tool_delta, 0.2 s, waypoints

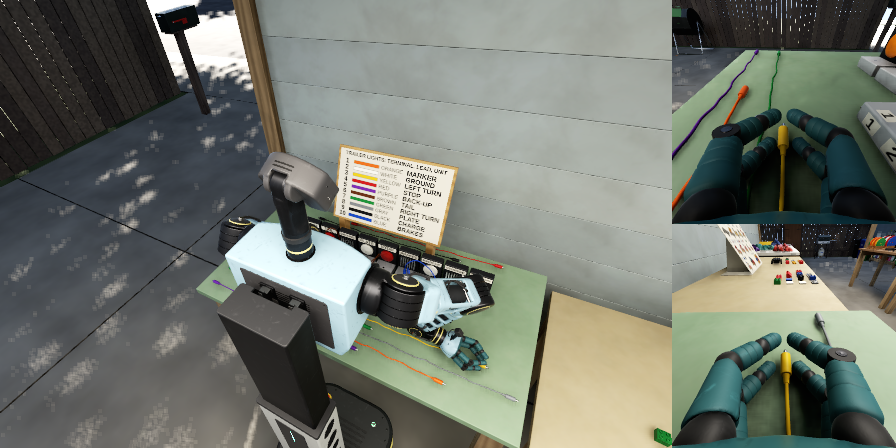R 373 1127 562, 83 30 -47, -49 0 -87, 5, tips 19 -10 131, 19 11 131, -19 17 132, -19 -18 133. L -197 1127 870, -84 31 45, 47 0 88, 4, tips 19 10 131, 19 -10 131, -19 -16 132, -19 17 132. Base. Camera 1154, -6 66 75, 100 9 0

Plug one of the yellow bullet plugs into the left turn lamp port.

R496500503500499500496t500506497i500492496m500488495r500513495 L497501502500499500496t500494498i500509497m500513495r500487495 B500500500
